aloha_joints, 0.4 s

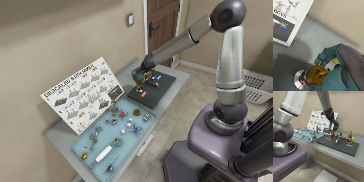R joints 29 28 34 107 -62 23 62, 579 -18 925, -2 -1 -100, 98 -20 -2, 49, tips 15 15 124, 23 79 125, 6 79 125, -10 40 65, -22 39 59. Torso joints 632. Base. Camera 121 470 1504, 50 -50 -71, -76 -64 -9
[0.502, 0.491, 0.594, 1.868, -1.090, 0.410, 1.077, 0.51, 0.015, 0.015, 0.124, 0.023, 0.079, 0.125, 0.006, 0.079, 0.125, -0.010, 0.040, 0.065, -0.022, 0.039, 0.059, 0.632, 0.000, 0.000, 0.000]

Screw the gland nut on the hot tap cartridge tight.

[1.044, 0.914, 1.245, 1.761, -0.885, 0.555, -0.082, 0.51, 0.015, 0.015, 0.124, 0.023, 0.078, 0.125, 0.006, 0.079, 0.125, -0.010, 0.040, 0.065, -0.022, 0.039, 0.059, 0.632, 0.000, 0.000, 0.000]
